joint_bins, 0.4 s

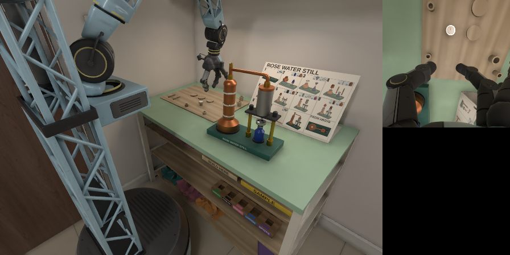R joints 29 35 26 118 -12 30 2, 631 -40 908, 3 15 -99, 100 0 3, 41, tips 0 -33 176, 30 124 157, 0 31 178, -30 124 157. Torso joints 519. Base. Camera -203 -708 1285, 60 61 -52, 69 -73 -5

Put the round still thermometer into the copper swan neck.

98 148 117 124 125 109 148 69 128 128 128 128 128 128 128 128 128 128 128 128 128 128 128 128
